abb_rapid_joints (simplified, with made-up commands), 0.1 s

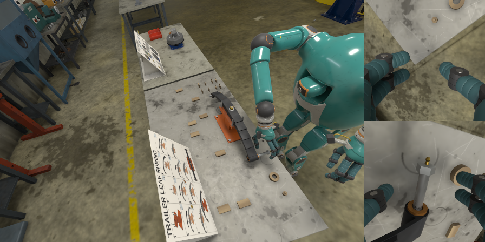R joints 128 19 -114 81 -51 36 141, 461 164 76, 1 36 -93, -29 89 34, 74, tips 0 -46 145, 12 45 147, -12 45 147. L joints 90 111 -54 132 -81 86 -86, 388 372 254, 28 13 -95, -64 -71 -28, 35, tips 0 27 146, 12 -25 147, -12 -25 147. Torso joints 442. Base. Camera 840 476 864, -4 -64 -77, -95 26 -17
T_ROB_R: MoveAbsJ [128.3,18.7,-114.0,81.1,-50.8,35.7,141.4], v10, fine, tool0;
T_ROB_R: g_MoveTo 73.6;
T_ROB_R: Set_thumb [0.0,-45.8,145.4];
T_ROB_R: Set_index [11.5,44.8,146.7];
T_ROB_R: Set_middle [-11.5,44.9,146.7];
T_ROB_L: MoveAbsJ [90.3,110.8,-53.6,131.5,-81.4,86.2,-86.0], v10, fine, tool0;
T_ROB_L: g_MoveTo 34.8;
T_ROB_L: Set_thumb [0.0,26.6,145.8];
T_ROB_L: Set_index [11.5,-25.3,147.0];
T_ROB_L: Set_middle [-11.5,-25.5,146.5];
Set_torso [442.0];
Set_base [0.0,0.0,0.0];

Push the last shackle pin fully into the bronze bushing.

T_ROB_R: MoveAbsJ [130.0,16.3,-114.1,80.2,-53.0,39.0,137.1], v100, fine, tool0;
T_ROB_R: g_MoveTo 75.3;
T_ROB_R: Set_thumb [0.0,-46.5,145.8];
T_ROB_R: Set_index [11.5,45.9,146.6];
T_ROB_R: Set_middle [-11.5,46.3,146.4];
T_ROB_L: MoveAbsJ [90.3,110.9,-53.7,131.5,-81.4,86.1,-86.1], v10, fine, tool0;
T_ROB_L: g_MoveTo 35.1;
T_ROB_L: Set_thumb [0.0,25.9,145.8];
T_ROB_L: Set_index [11.5,-24.5,147.0];
T_ROB_L: Set_middle [-11.5,-25.0,146.5];
Set_base [0.2,0.0,0.0];
